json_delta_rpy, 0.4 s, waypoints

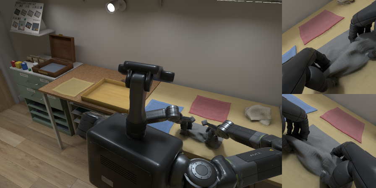R 555 -145 770, -6 25 -97, 96 28 1, 26, tips 17 23 124, 21 65 126, 4 64 125, -13 59 122, -28 60 109. L 544 -32 770, 0 -22 -97, -100 7 -1, 18, tips 16 -30 125, 21 -63 125, 4 -61 125, -12 -56 122, -28 -58 109. Base. Camera -337 -272 1602, 71 46 -54, 54 -84 -1

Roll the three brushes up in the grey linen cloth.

{"right": {"position": {"x": 4.1, "y": 0.4, "z": 3.7}, "rotation": {"roll": -1.6, "pitch": 12.8, "yaw": -0.2}, "grip": 0.25, "thumb": {"thumb_x": -1.2, "thumb_y": 2.2, "thumb_z": -0.5}, "index": {"index_x": 0.0, "index_y": -1.9, "index_z": -0.4}, "middle": {"middle_x": 0.0, "middle_y": 0.4, "middle_z": 0.1}, "ring": {"ring_x": 0.0, "ring_y": -1.0, "ring_z": 0.0}, "little": {"little_x": 0.1, "little_y": -0.1, "little_z": 0.0}}, "left": {"position": {"x": 3.3, "y": 0.5, "z": 1.9}, "rotation": {"roll": -1.3, "pitch": 12.8, "yaw": -0.1}, "grip": 0.15, "thumb": {"thumb_x": -0.3, "thumb_y": -2.1, "thumb_z": -0.6}, "index": {"index_x": -0.2, "index_y": 1.2, "index_z": 0.0}, "middle": {"middle_x": 0.0, "middle_y": -0.4, "middle_z": 0.0}, "ring": {"ring_x": 0.0, "ring_y": 0.3, "ring_z": 0.0}, "little": {"little_x": 0.1, "little_y": 0.0, "little_z": 0.0}}}
